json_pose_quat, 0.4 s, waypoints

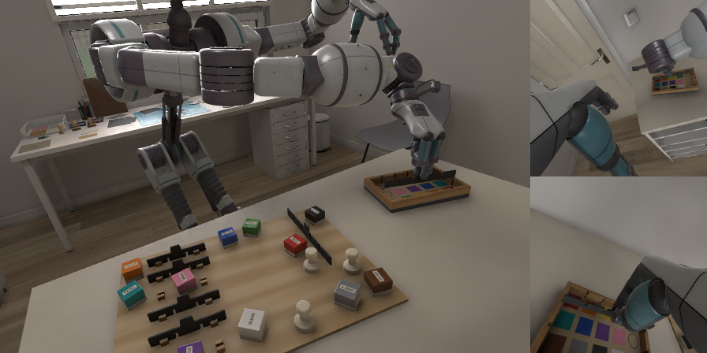R 860 155 74, 7 -9 -99, 72 -68 11, 0, tips 21 49 153, 25 68 155, 9 54 81. L 564 423 323, 0 0 -100, -100 0 0, 119, tips 22 14 152, 30 -130 154, 6 -130 154. Camera 1090 -558 425, -67 59 -44, 70 71 -10
{"right": {"position": [0.860, 0.155, 0.074], "rotation": [0.055, 0.918, 0.393, 0.013], "gripper": 0.000, "thumb": [0.021, 0.049, 0.153], "index": [0.025, 0.068, 0.155], "middle": [0.009, 0.054, 0.081]}, "left": {"position": [0.564, 0.423, 0.323], "rotation": [0.000, 0.707, -0.707, 0.000], "gripper": 0.119, "thumb": [0.022, 0.014, 0.152], "index": [0.030, -0.130, 0.154], "middle": [0.006, -0.130, 0.154]}}

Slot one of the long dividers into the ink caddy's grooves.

{"right": {"position": [0.861, 0.156, 0.064], "rotation": [0.056, 0.918, 0.393, 0.014], "thumb": [0.021, 0.056, 0.151], "index": [0.026, 0.062, 0.153]}, "left": {"position": [0.565, 0.423, 0.324]}}
